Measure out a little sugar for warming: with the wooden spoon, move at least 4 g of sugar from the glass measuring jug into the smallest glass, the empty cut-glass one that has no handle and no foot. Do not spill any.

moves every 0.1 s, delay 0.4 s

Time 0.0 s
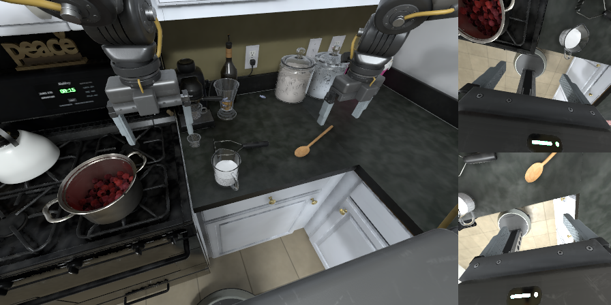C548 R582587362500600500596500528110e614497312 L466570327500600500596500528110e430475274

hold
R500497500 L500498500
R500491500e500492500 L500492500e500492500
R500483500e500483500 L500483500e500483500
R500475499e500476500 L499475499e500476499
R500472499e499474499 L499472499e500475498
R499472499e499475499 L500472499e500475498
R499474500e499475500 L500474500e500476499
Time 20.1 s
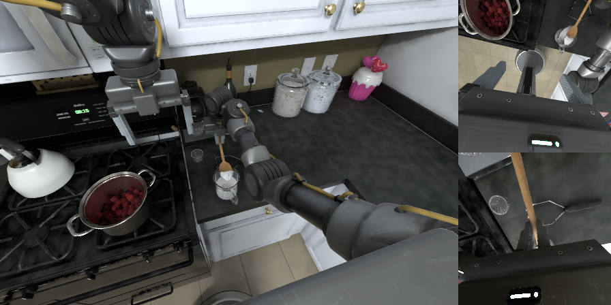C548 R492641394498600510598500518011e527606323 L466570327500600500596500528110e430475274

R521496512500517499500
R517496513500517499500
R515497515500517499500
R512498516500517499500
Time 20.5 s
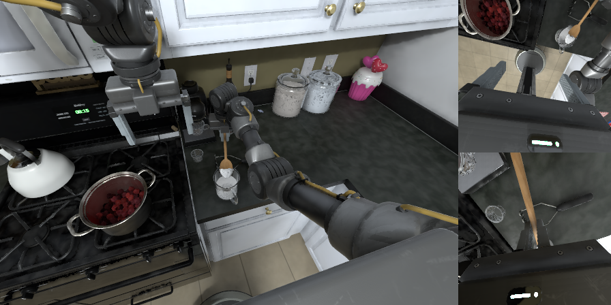C548 R499639396501599510600499502011e530606324 L466570327500600500596500528110e430475274

R511499517500517500500
R509501516501517500500
R510502514501517500500
R509502512501517500500
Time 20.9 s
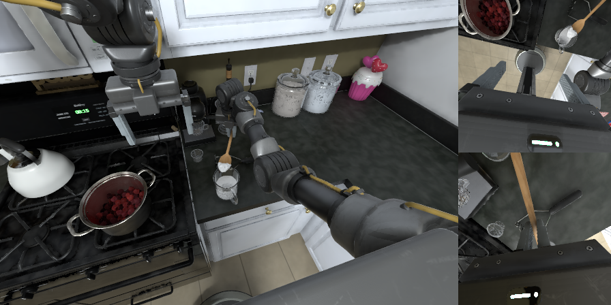C548 R506638402505599510598498478011e534603328 L466570327500600500596500528110e430475274

R509504509501517501500
R508505508501517501500
R508506505501517500500
R508505504501517500500
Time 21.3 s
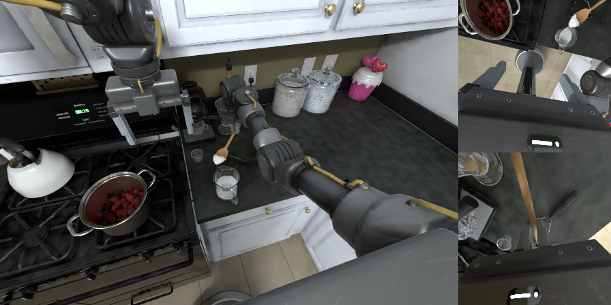C548 R510638408507599509590498456011e536598333 L466570327500600500596500528110e430475274

R507506502501517500500
R506506501501517501500
R504507500502517500500
R503507498502517500500
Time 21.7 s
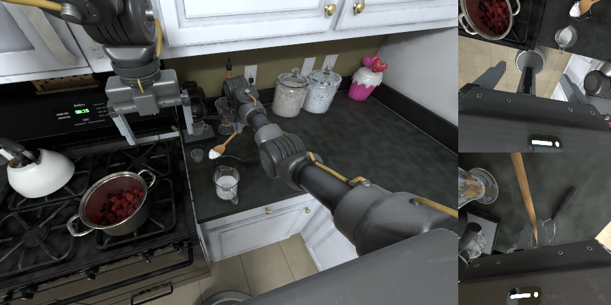C548 R513640411508599508577499437011e537595335 L466570327500600500596500528110e430475274

R502508497501517500500
R501508496501517500500
R499508495501517500500
R497509494502517499500
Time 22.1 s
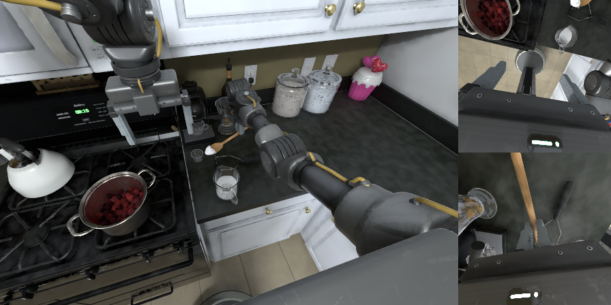C548 R515643411510599508561501420011e538595335 L466570327500600500596500528110e430475274

R496509494502517499500
R495510494502517499500
R494510493502517499500
R493511493502515499500e495503496
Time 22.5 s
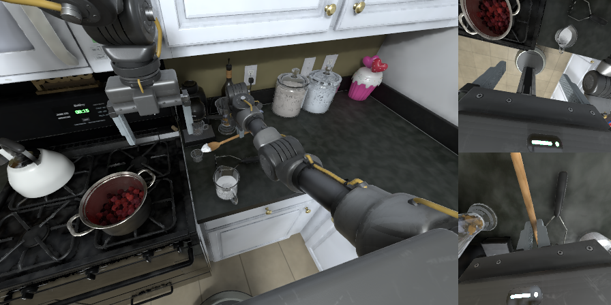C548 R515646410511599507541502409011e537596334 L466570327500600500596500528110e430475274

R492512493502513498500e495503497
R493511495503510497500
R493508496505507496500
R495501498509504495500
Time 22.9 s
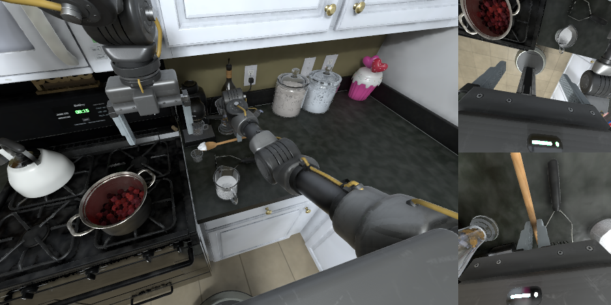C548 R513650407515599507518504402011e535597332 L466570327500600500596500528110e430475274

R496493499512500493500
R497488500514498492500
R496486500514496491500
R495487500514495491500
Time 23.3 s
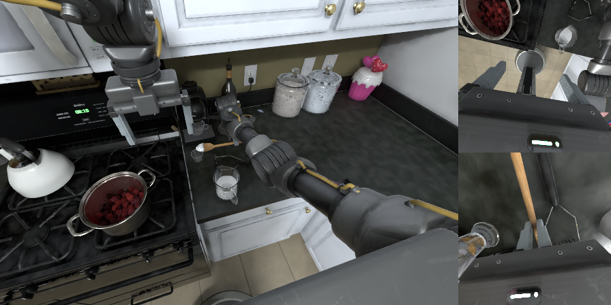C548 R510654405520597510506509401011e533599331 L466570327500600500596500528110e430475274

R494486501514495491500
R494486501513495492500
R494486501513494492500
R494486500513494492500
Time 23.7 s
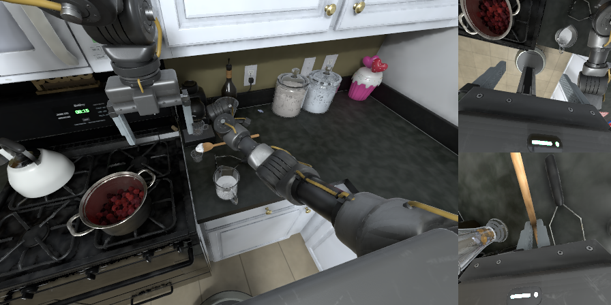C548 R509650406530591528511526404011e537605328 L466570327500600500596500528110e430475274

R493486500513493491500
R493487500514493492500
R492488500513493492500
R493490500512493494500
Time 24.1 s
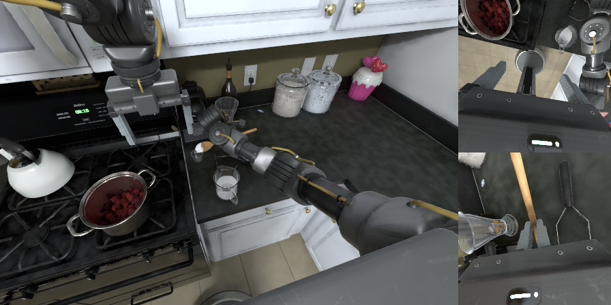C548 R507645406537580547522541412011e542607328 L466570327500600500596500528110e430475274

R494491500510493495500
R497495499507495496500
R497496499505497497500
R498498500
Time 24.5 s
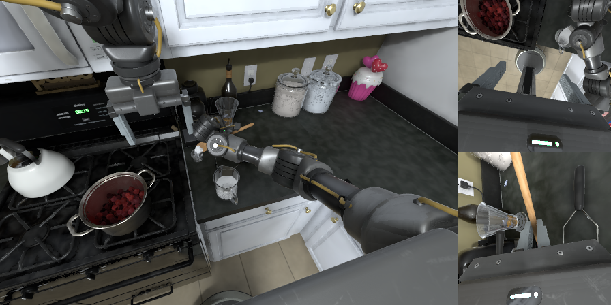C548 R503639406540566564535553423011e547605331 L466570327500600500596500528110e430475274

R499498500501499500500
hold
hold
hold
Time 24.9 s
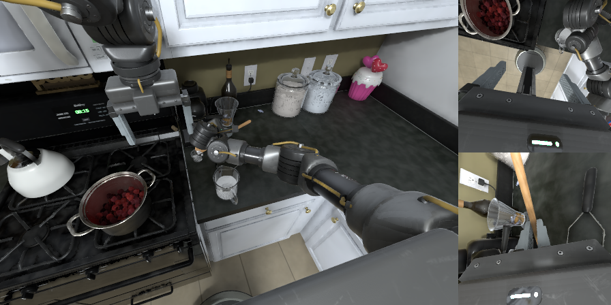C548 R502638406539558572543558431011e549602333 L466570327500600500596500528110e430475274

hold
R500500500
hold
hold
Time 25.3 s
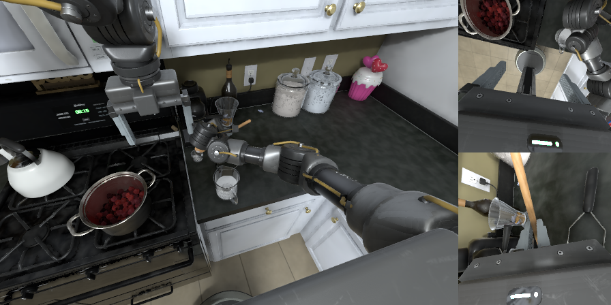C548 R502637406538557572543558431011e550602333 L466570327500600500596500528110e430475274

hold
hold
hold
hold
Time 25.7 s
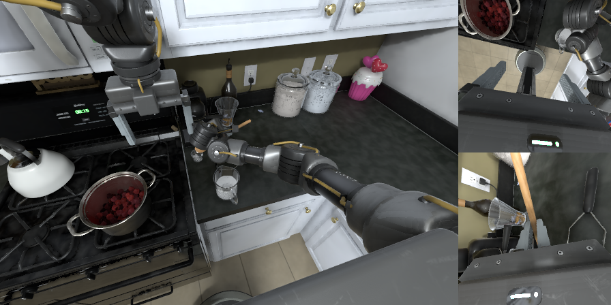C548 R502637406538557572543558431011e550602333 L466570327500600500596500528110e430475274

hold
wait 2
R501496498500501501500
R503491495498502501500
R509483492496502503500
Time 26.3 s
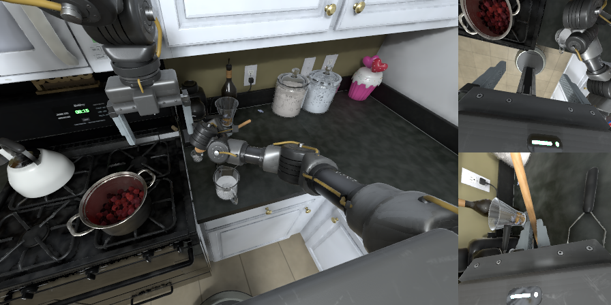C548 R502637406538557572543558431011e550602333 L466570327500600500596500528110e430475274

R517480490493502505500
R533485492491501507500
R546494496489500508500
R556503501488498508500
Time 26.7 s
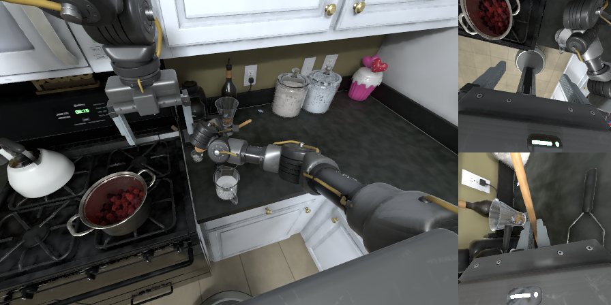C548 R502636405539558571542558430011e550602334 L466570327500600500596500528110e430475274

R557507503487496507500
R559510505487495507500
R557511506487495506500
R556513506487495505500
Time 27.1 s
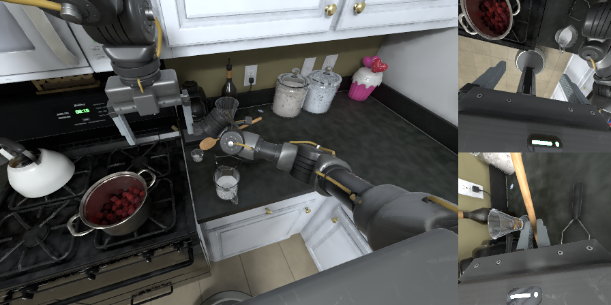C548 R514630402534569564536553423011e562604333 L466570327500600500596500528110e431475274

R556515505487494505500
R556517505488493505500
R556518505488492505500
R554519504488492504500
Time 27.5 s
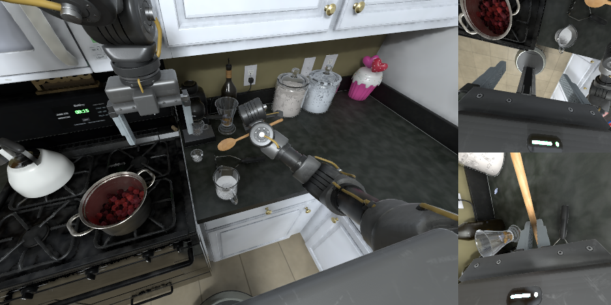C548 R536634404522583552536542417011e571616323 L466570327500600500596500528110e430475274

R552520503489491503500
R551520502489491503500
R549521502490491503500
R548522501490491503500
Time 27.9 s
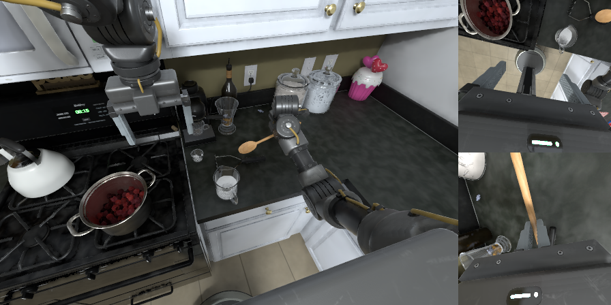C548 R558640406512592538542531414011e570622317 L466570327500600500596500528110e430475274

R546523500491490502500
R543522500492491502500
R540522499493491502500
R535522498493492502500
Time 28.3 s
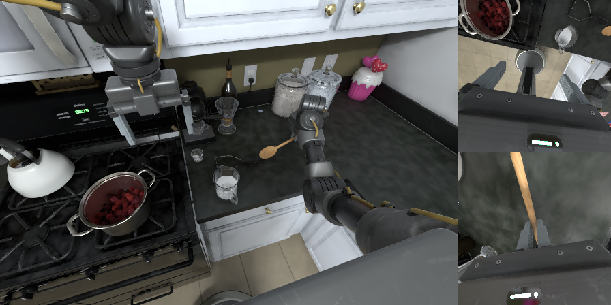C548 R578648406503597525551520416011e570620320 L466570327500600500596500528110e430475274

R531522498494493501500
R526522499495495500500
R520523499496496500500
R511523499498497500500
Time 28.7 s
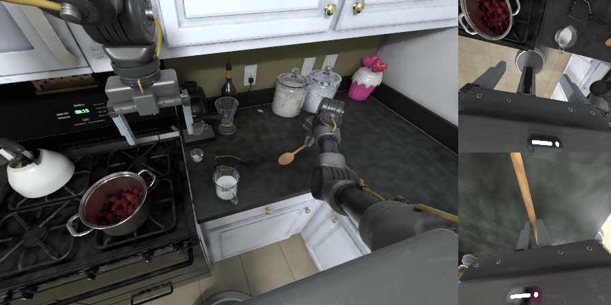C548 R596657406497599514561512421011e576613325 L466570327500600500596500528110e430475274

R504521499
R501518500
R500514500
R500508500
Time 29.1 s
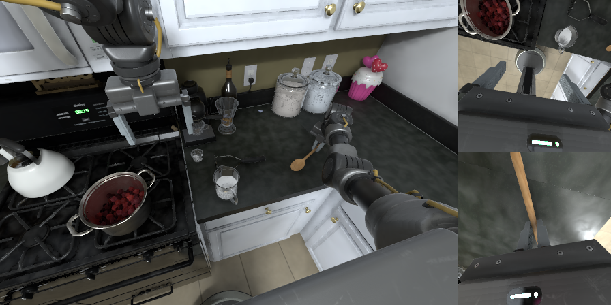C548 R606667406496600506567507426011e583606329 L466570327500600500596500528110e430475274

hold
R500500500
hold
hold
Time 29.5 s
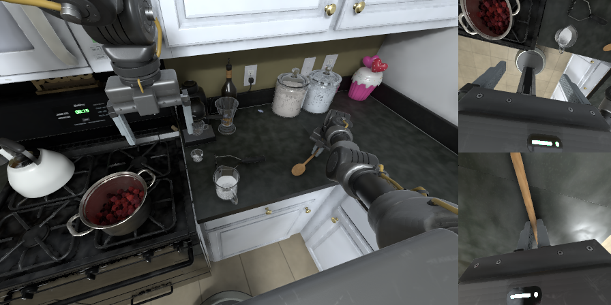C548 R608674406496600505568507427011e585602331 L466570327500600500596500528110e430475274

R500500500500500500539
hold
hold
hold
R500500499
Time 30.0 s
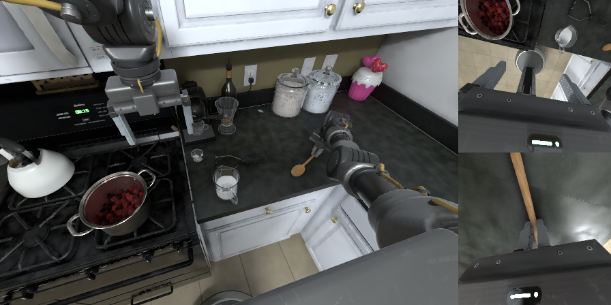C548 R608675406496600506568507427011e585602331 L466570327500600500596500528110e430475274

hold
R500498499
R500494499
R500486500
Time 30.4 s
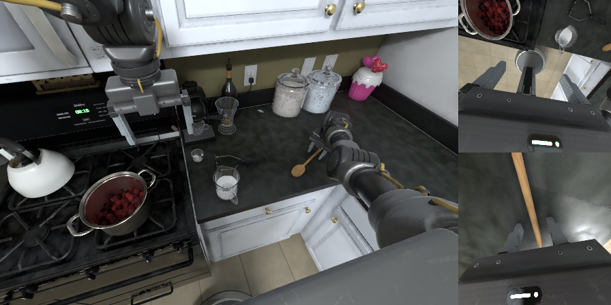C548 R608675406496600506568507427049e585602331 L466570327500600500596500528110e430475274

R500476500
R500469498
R500465495
R499461493
